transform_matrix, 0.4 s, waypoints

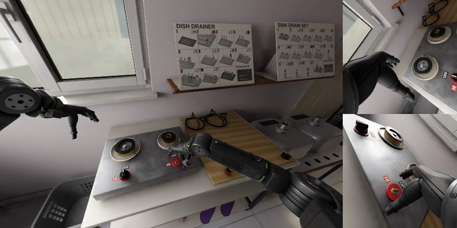R 478 76 867, -6 5 -100, 51 86 2, 81, tips 13 -10 103, 19 89 104, 6 90 105, -8 34 55, -18 33 50. L 387 417 1086, 0 0 -100, -100 0 0, 81, tips 13 10 103, 18 -89 104, 3 -90 105, -11 -90 102, -24 -88 86. Base. Camera 139 23 1373, 80 19 -56, 23 -97 0
right matrix: -0.859 0.509 -0.057 0.478 0.506 0.861 0.055 0.076 0.077 0.018 -0.997 0.867; gripper: 0.081; thumb: 0.013 -0.010 0.103; index: 0.019 0.089 0.104; middle: 0.006 0.090 0.105; ring: -0.008 0.034 0.055; little: -0.018 0.033 0.050
left matrix: -0.001 -1.000 -0.002 0.387 -1.000 0.001 -0.003 0.417 0.003 0.002 -1.000 1.086; gripper: 0.081; thumb: 0.013 0.010 0.103; index: 0.018 -0.089 0.104; middle: 0.003 -0.090 0.105; ring: -0.011 -0.090 0.102; little: -0.024 -0.088 0.086
base: 0.000 0.000 0.000

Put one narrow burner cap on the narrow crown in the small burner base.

right matrix: -0.860 0.508 -0.047 0.491 0.506 0.861 0.047 0.025 0.065 0.016 -0.998 0.879; gripper: 0.052; thumb: 0.013 0.009 0.105; index: 0.020 0.070 0.106; middle: 0.005 0.072 0.105; little: -0.017 0.033 0.050
left matrix: -0.001 -1.000 -0.001 0.387 -1.000 0.001 -0.002 0.417 0.002 0.001 -1.000 1.086
base: 0.000 0.000 -0.001
